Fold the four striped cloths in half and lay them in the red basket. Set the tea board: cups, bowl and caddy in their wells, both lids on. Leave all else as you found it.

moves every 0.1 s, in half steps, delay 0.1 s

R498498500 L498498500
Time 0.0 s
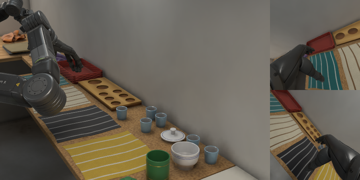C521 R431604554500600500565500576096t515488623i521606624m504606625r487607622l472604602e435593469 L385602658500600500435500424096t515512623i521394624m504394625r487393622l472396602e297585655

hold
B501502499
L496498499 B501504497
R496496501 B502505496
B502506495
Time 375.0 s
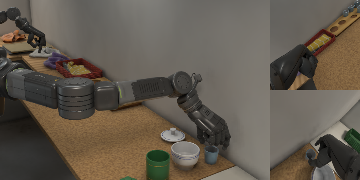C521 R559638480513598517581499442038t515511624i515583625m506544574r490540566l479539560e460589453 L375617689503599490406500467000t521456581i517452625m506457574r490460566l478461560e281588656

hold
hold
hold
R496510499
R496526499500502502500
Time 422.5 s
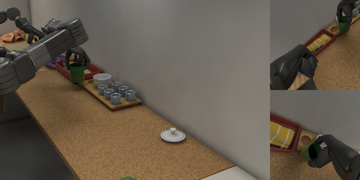C521 R431627645499600504598500519061t514506624i523582625m506582625r490542556l478542551e441569567 L374617689503599490406500467000t521456581i517452625m506457574r490460566l478461560e281588656

hold
hold
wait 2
R501498494
hold
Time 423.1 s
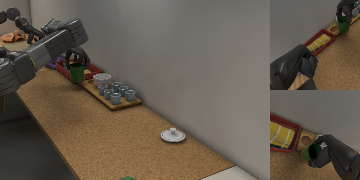C521 R431627645499600505598500519061t514506624i523582625m506582625r490542556l478542551e441569567 L374617689504599490406500467000t521456581i517452625m506457574r490460566l478461560e281588655

R501498494
hold
hold
R505498503
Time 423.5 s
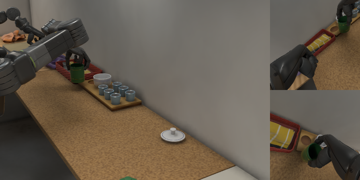C521 R431627645499600505598500519061t514506624i523582625m506582625r490542556l478542551e442569566 L374617689504599490406500467000t521456581i517452625m506457574r490460566l478461560e281588655

R512498511e499520506
R520500519e497532512
R525502524e495538513
R529504527e493538513
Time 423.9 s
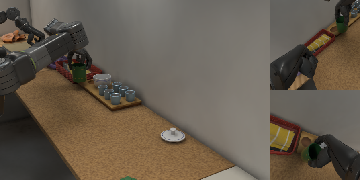C521 R435628649499600504598500519061t514506624i523582625m506582625r490542556l478542551e441574568 L374617689504599490406500467000t521456581i517452625m506457574r490460566l478461560e281588655

R531502527
R533502526
R535500524
R542500522e490520510
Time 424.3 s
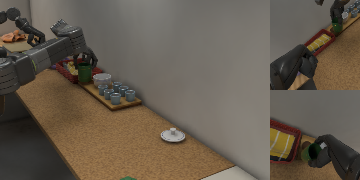C521 R442629655499600504598500519061t514506624i523582625m506582625r490542556l478542551e439578570 L374617689504599490406500467000t521456581i517452625m506457574r490460566l478461560e281588655

R545500520e490528510
R542502514
R535502508
R520506501
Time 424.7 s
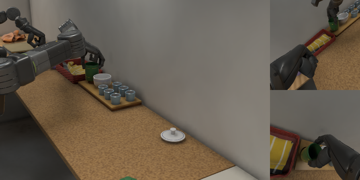C521 R449629658499600504598500519061t514506624i523582625m506582625r490542556l478542551e438582572 L374617689504599490406500467000t521456581i517452625m506457574r490460566l478461560e281588655

R509508498
R503506495
hold
hold
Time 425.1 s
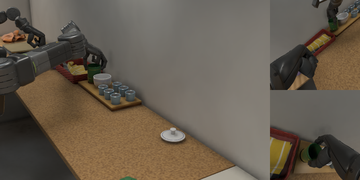C521 R450631658499600505598500519061t514506624i523582625m506582625r490542556l478542551e439583571 L374617689504599490406500467000t521456581i517452625m506457574r490460566l478461560e281588655

hold
hold
hold
hold
R498496498
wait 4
R500498498
R500502498502498500500
R500506498
R500508498
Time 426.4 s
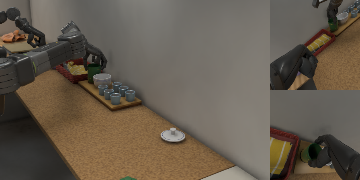C521 R450632658499600505598500520061t514506624i523582625m506582625r490542556l478542551e439583571 L374617689504599490406500467000t521456581i517452625m506457574r490460566l478461560e281588655

R498510498
R498510498
R499508496
R501506496
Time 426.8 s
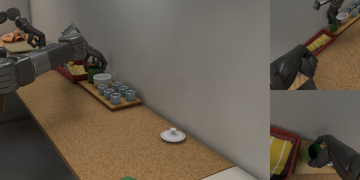C521 R450634658499600505598500520061t514506624i523582625m506582625r490542556l478542551e439584571 L374617689504599490406500467000t521456581i517452625m506457574r490460566l478461560e281588655

R501504496
hold
hold
R500496498
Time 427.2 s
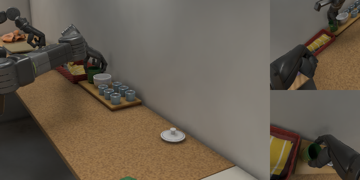C521 R450635658499600506598500520061t514506624i523582625m506582625r490542556l478542551e439585571 L374617689504599490406500467000t521456581i517452625m506457574r490460566l478461560e281588655

hold
hold
R499498496
hold
hold
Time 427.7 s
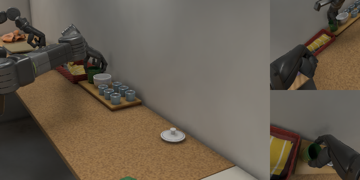C521 R450635658499600505598500520061t514506624i523582625m506582625r490542556l478542551e439585571 L374617689504599490406500467000t521456581i517452625m506457574r490460566l478461560e281588655

Rt500511500i499494500m501494499
Rt500502500i500499500m500499500
Rt500499500i500501500m500501500
Rt500499500i500501500m500502500
Rt500498500i500502500m500502500
Rt500498500i500503500m500502500
Rt500494500i500510500m500509500r500499502l500499502
Rr500499504l500499503
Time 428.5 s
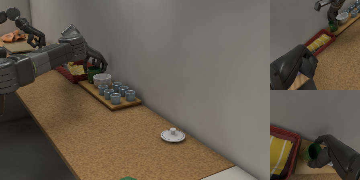C521 R450635658499600505598500520075t514500624i524591626m506590625r490542557l478541552e439585571 L374617689504599490406500467000t521456581i517452625m506457574r490460566l478461560e281588655

Rt501498500r501497505l501498506
Rr500499506l501499503
hold
Rr500501503l500500502
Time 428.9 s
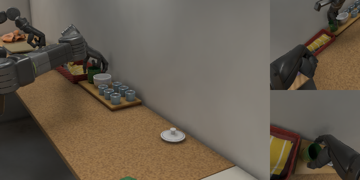C521 R450635658499600505598500520079t515500624i524594626m506593625r490540564l478540556e439585571 L374617689504599490406500467000t521456581i517452625m506457574r490460566l478461560e281588655

Rr500500502
Rr500500502
Rl500500502
Rr500500501
R500486498l501500501
R500474498
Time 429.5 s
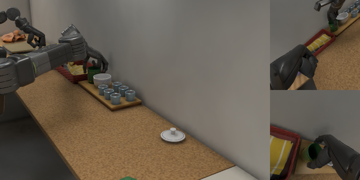C521 R450634658499600505598500520079t515500624i524594626m506593625r490540566l478540559e439584571 L374617689504599490406500467000t521456581i517452625m506457574r490460566l478461560e281588655

R498458498l501499501
R499450496
R503450488500502500500
R507458477
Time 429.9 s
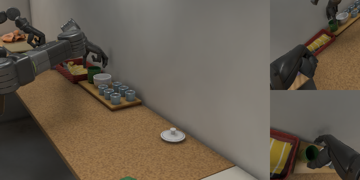C521 R450625657499600505598500519079t515500624i524594625m506593625r490540566l479539560e439580571 L374617689504599490406500467000t521456581i517452625m506457574r490460566l478461560e281588655

R509470467500504500500
R510478465
R508488475
hold
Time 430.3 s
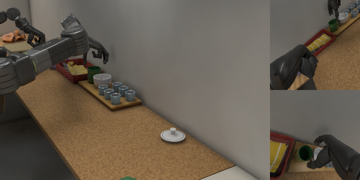C521 R452622652499600506598500518079t515500624i524594625m506593625r490540566l479539560e444577567 L374617689504599490406500467000t521456581i517452625m506457574r490460566l478461560e281588655

R499498496
hold
hold
R511498478498502500500t500505500i500496500m500495500
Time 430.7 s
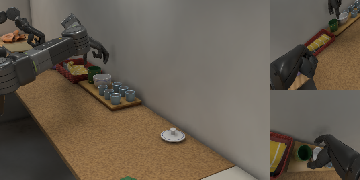C521 R452622652499600505598500518079t515500624i524594625m506593625r490540566l479539560e444577567 L374617689504599490406500467000t521456581i517452625m506457574r490460566l478461560e281588655

R521498460498504500500t500510500i500490500m500490500
R537498435498506500500t500512500i500489500m500488500
R545498420500506500500t500511500i500489500m500488500
R551498411498506500500t500511500i500489500m500490500
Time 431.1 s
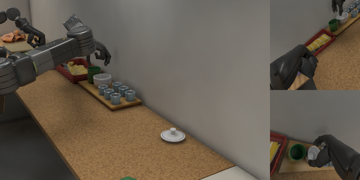C521 R459622640500600505599499514051t515513624i524580626m506579625r490540566l479539560e453576558 L374617689504599490406500467000t521456581i517452625m506457574r490460566l478461560e281588655

R551498411498506500500t500503500i500495500m500495500
R551500409498508502500t500502500i500496500m500497500
R551500409498508502500t500499500i500499500m500499500
R551502411498506502500t500504499i500497499m500497499r500500499l500500499
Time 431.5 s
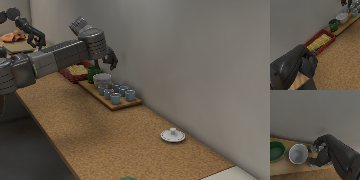C521 R469622623500600504600500510043t515516624i524575626m506574625r490540566l479539560e464576543 L374617689504599490406500467000t521456581i517452625m506457574r490460566l478461560e281588655

R551502411496506499500t500502500i500499500m500499500r500501500
R553502410496506499500t500503500i500498500m500498500r500501500
R551500411498506500500t500508499i500496499m500497499r500500498l500501499
R553500411500506500500t500501500i500501500m500501500r500499500l500500501
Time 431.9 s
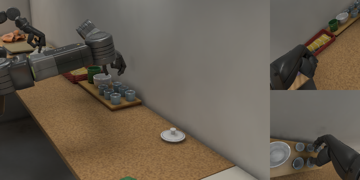C521 R478623608500600502600500506036t515521624i524572625m506572625r490541565l479539559e471576527 L374617689504599490406500467000t521456581i517452625m506457574r490460566l478461560e281588655

R553502410498506500500l500500501
R553502411498506502500r500500501
R551504411498506502500
R553504411500506500500
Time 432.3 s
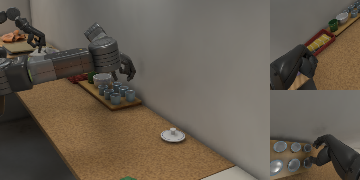C521 R488623591500600501600500502039t515520624i524574625m506574625r490540566l478539560e475578511 L374617689504599490406500467000t521456581i517452625m506457574r490460566l478461560e281588655

R553506411500506500500
R553506411500506500500
R553508411500506500500
R555510410500508500500
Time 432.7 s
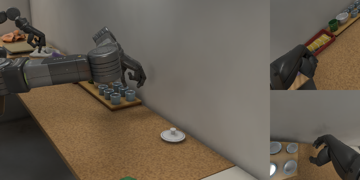C521 R499625574500600502600500498039t515520624i524574625m506574625r490540566l478539560e475580494 L374617689504599490406500467000t521456581i517452625m506457574r490460566l478461560e281588655

R555512410500508500500
R553514411500506500500
R553514411500506500500
R553516411500506500500
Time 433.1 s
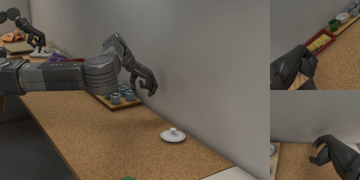C521 R511628555500600502600500493039t515520624i524574625m506574625r490540566l478539560e472584479 L374617689504599490406500467000t521456581i517452625m506457574r490460566l478461560e281588655

R552518413
R552520413500504500500
R552520415500504500500
R552522417500504498500
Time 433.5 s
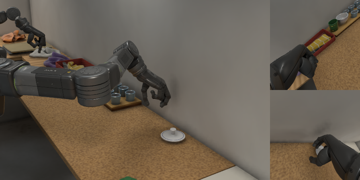C521 R520632540500600502600501491039t515520624i524574625m506574625r490540566l478539560e468587467 L374617689504599490406500467000t521456581i517452625m506457574r490460566l478461560e281588655

R551524419
R549530419
R546534424
R537532437
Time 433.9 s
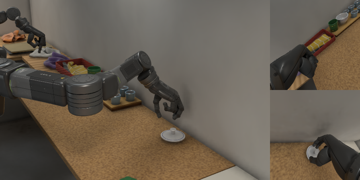C521 R531639523500600502599500490039t515520624i524574625m506574625r490540566l478539560e463590458 L375617689504599490406500467000t521456581i517452625m506457574r490460566l478461560e281588655

R527526453
R512514474
hold
R498498500
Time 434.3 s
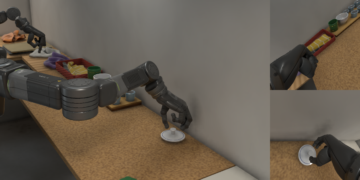C521 R534642518500600502599500490039t515520624i524574625m506574625r490540566l478539560e462590456 L375617689503599490406500467000t521456581i517452625m506457574r490460566l478461560e281588655

hold
hold
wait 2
R498498502
hold
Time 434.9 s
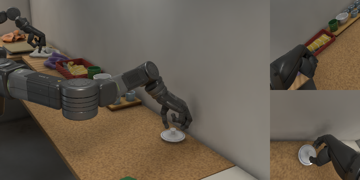C521 R534642519501600502599500490039t515520624i524574625m506574625r490540566l478539560e462590456 L375617689503599490406500467000t521456581i517452625m506457574r490460566l478461560e281588655

R498498502
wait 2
R498500500
R498502502
R498506502
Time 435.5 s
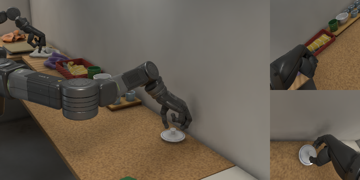C521 R534642519500600502599500490039t515520624i524574625m506574625r490540566l478539560e462591456 L375617689503599490406500467000t521456581i517452625m506457574r490460566l478461560e281588655

R498508502
R498510500
R498510500500500500500
R498510500
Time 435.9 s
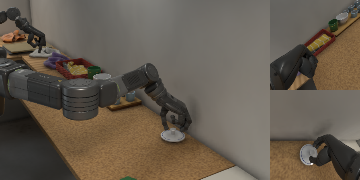C521 R534645519500600502599500490039t515520624i524574625m506574625r490540566l478539560e462591456 L375617689503599490406500467000t521456581i517452625m506457574r490460566l478461560e281588655

R498510500
R500510500
R500510500
R498506500
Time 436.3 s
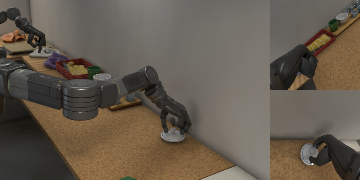C521 R534647519500600502599500490039t515520624i524574625m506574625r490540566l478539560e462591457 L375617689503599490406500467000t521456581i517452625m506457574r490460566l478461560e281588655

R498502500
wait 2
Rt500501500i500499500m500499500
Rt500505500i500495500m500495500
hold
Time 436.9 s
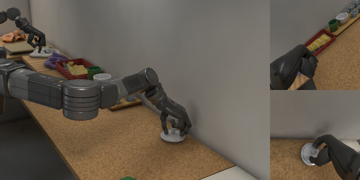C521 R534648519500600502599500490037t515521624i524573625m506572625r490540566l478539560e462591457 L375617689503599490406500467000t521456581i517452625m506457574r490460566l478461560e281588655

Rt500505500i500495500m500495500
Rt500504500i500495500m500495500
Rt500504500i500495500m500496500
Rt500505500i500495500m500495500
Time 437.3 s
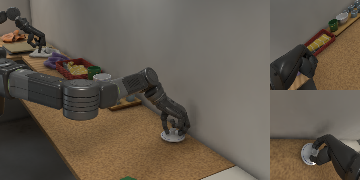C521 R534648519500600502599500490026t515525625i524566625m506566625r490540566l478539560e462591457 L374617689503599490406500467000t521456581i517452625m506457574r490460566l478461560e281588655

Rt500505500i500495500m500495500
Rt500506500i500495500m500495500
Rt500506500i500495500m500495500
Rt500507499i500495500m500495500
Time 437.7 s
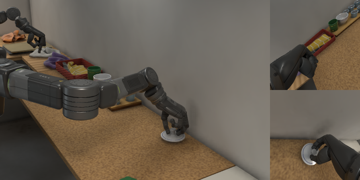C521 R533648519500600502599500490017t515528625i524560625m506560625r490540566l478539560e462591457 L374617689504599490406500467000t521456581i517452625m506457574r490460566l478461560e281588655

Rt500508499i500495500m500495500
Rt500503499i500494500m500495500
Ri500494500m500495500
Ri500498499m500495500
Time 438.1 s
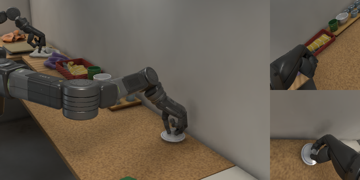C521 R534647519501600502599500490011t515529625i524555626m506555625r490540566l478539560e462591457 L374617689504599490406500467000t521456581i517452625m506457574r490460566l478461560e281588655

R498502498500500502500t500510498i499497498m500499499l500500499
Rt501516496i498495498m500499498r500500497l501500497
Rt501521494i498493497m500497497
Rt502519494i498492497m499495497r500500497l501501497
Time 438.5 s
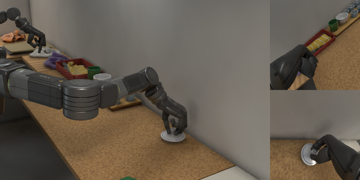C521 R534647519500600502599500490009t515531625i524555626m506554625r490540564l479539558e462591457 L374617689504599490406500467000t521456581i517452625m506457574r490460566l478461560e281588655

Rt502517495r500500497l501500497
Rr500500497l500500498
Rm500495498r500500497l500500498
hold
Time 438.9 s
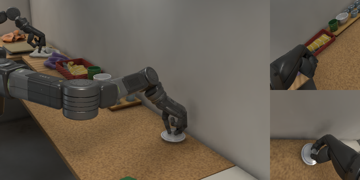C521 R534647519500600502599500490008t515531625i524555626m505553624r490540560l479539554e462591457 L374617689504599490406500467000t521456581i517452625m506457574r490460566l478461560e281588655

Rr500501497l500501498
R498498500
R498484500
R496464501t502516495i498491497m500496498r499501499l500501498
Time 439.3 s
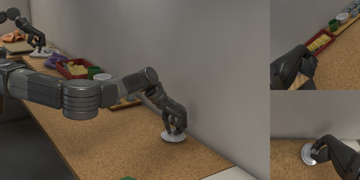C521 R533647519500600501599500490008t515532625i524556626m506554625r490541557l479540552e462591457 L375617689503599490406500467000t521456581i517452625m506457574r490460566l478461560e281588655

R490444508t501512497i498493498m500497499
R480438518i498492497r500501499l500501499
R469440538500498500500m500496498r500501499
R459448554t502514495i498491496m500495497r500502499e514486520
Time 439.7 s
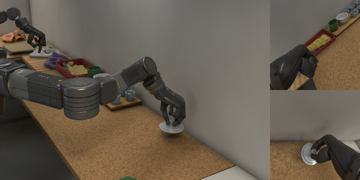C521 R530636523500600502599500490008t515532625i524556626m506554625r490542556l478542551e463590457 L374617689504599490406500467000t521456581i517452625m506457574r490460566l478461560e281588655

R452458565500496500500t502516495i498490496e518482529
R452464567
R452474565500498500500
R455478564500498500500m500494497
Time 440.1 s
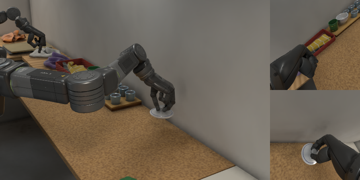C521 R522630536500600502600500492008t515532625i524556626m506554625r490543556l478542551e466587463 L375617689503599490406500467000t521456581i517452625m506457574r490460566l478461560e281588655

R455482564
R457482564500498500500
R456484566500496500500
R458484566
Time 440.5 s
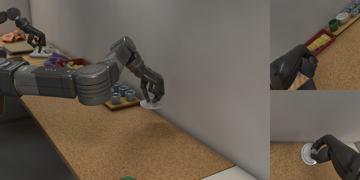C521 R512626550500600501600500494008t515532625i524555626m507554625r490543556l478542551e470585472 L375617689503599490406500467000t521456581i517452625m506457574r490460566l478461560e281588655

R456486568e519484553
R456486568500498502500e517480559
R456486568500496500500
R458486568
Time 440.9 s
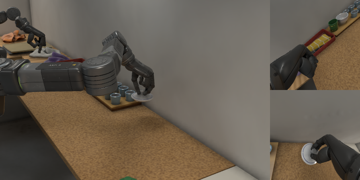C521 R505624562500600501600500495008t515532625i524555626m507554625r490543556l478542551e474582483 L374617689503599490406500467000t521456581i517452625m506457574r490460566l478461560e281588655

R457490570502496500500
R458492568
R455492570
R455492570500498500500
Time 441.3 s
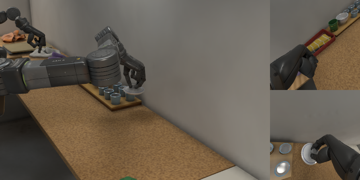C521 R497623576500600502600500497008t515532625i524555626m507554625r490543556l478542551e475580496 L374617689503599490406500467000t521456581i517452625m506457574r490460566l478461560e281588655

R457494570500496500500
R458496568
R458496568500498500500
R458496568500498500500
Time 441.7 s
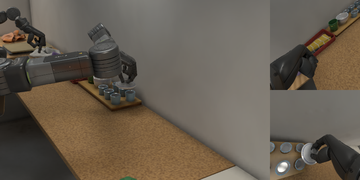C521 R487622592500600501600500499008t515532625i524555626m507554625r490543556l478542551e475579511 L374617689503599490406500467000t521456581i517452625m506457574r490460566l478461560e281588655

R458498568500496500500
R458498568t503516495
R460498569502496500500
R460498569
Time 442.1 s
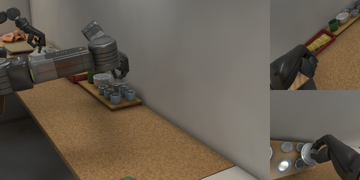C521 R480622604499600501600501501008t516532625i524556626m507554625r490543556l478542551e472578525 L374617689504599490406500467000t521456581i517452625m506457574r490460566l478461560e281588655

R460498569502496498500
R460498569
R460498569
R460500567500498500500
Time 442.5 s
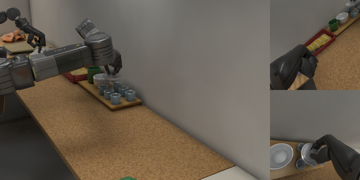C521 R471623620500600502600500503008t516532625i524556626m507554625r490543556l478542551e467577539 L374617689504599490406500467000t521456581i517452625m506457574r490460566l478461560e281588655

R461498565
R463500565
R463504563
R467512556
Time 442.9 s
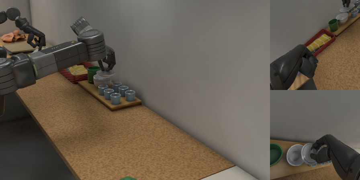C521 R465623631500600501600500503008t516532625i524556626m507554625r490543556l478542551e458577552 L374617689504599490406500467000t521456581i517452625m506457574r490460566l478461560e281588655

R474518543
R481520529
R491512512
hold
